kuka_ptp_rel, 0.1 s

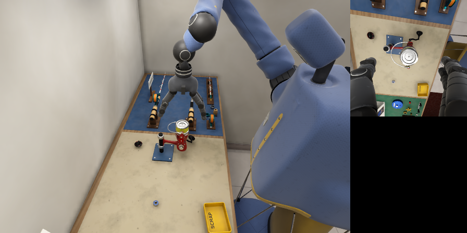R joints 135 21 -100 127 -69 37 5, 495 31 250, 0 0 -100, -97 -26 0, 152, tips 0 -92 177, 15 90 179, -15 90 179. Torso joints 512. Camera 327 718 781, 22 -76 -61, -96 -28 0

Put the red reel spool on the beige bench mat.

PTP_REL {A1 -0.08, A2 -0.04, A3 0.00, A4 0.05, A5 0.04, A6 -0.10, A7 0.09}
SET_thumb({thumb_x 0.0, thumb_y 4.5, thumb_z -0.6})
SET_index({index_x 0.0, index_y -4.8, index_z 0.0})
SET_middle({middle_x 0.0, middle_y -5.0, middle_z -0.5})
